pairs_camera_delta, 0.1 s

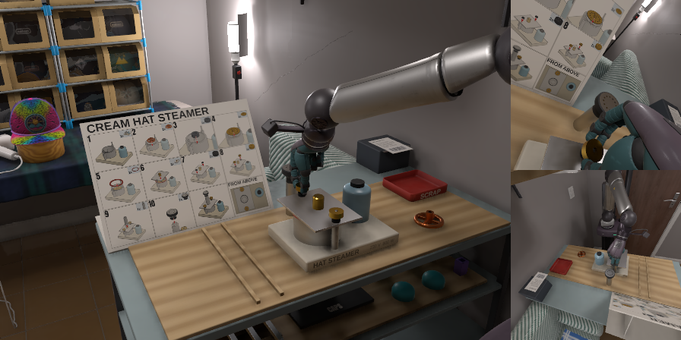R 105 34 1057, 3 92 39, -15 -38 91, 21, tips 15 28 124, 24 63 126, 6 65 125, -10 41 57, -21 41 52. Base. Camera 586, -2 -92 -40

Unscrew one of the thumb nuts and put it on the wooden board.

position x=+2 y=+1 z=+1 rotation rx=-0.5 ry=-24.9 rz=-10.5 grip=-15 thumb thumb_x=+1 thumb_y=+18 thumb_z=-5 index index_x=-2 index_y=-9 index_z=-2 middle middle_x=+0 middle_y=-9 middle_z=-3 ring ring_x=-1 ring_y=+1 ring_z=+0 little little_x=+0 little_y=+1 little_z=+0 | base forward=+0 left=+0 turn_left=+0.0
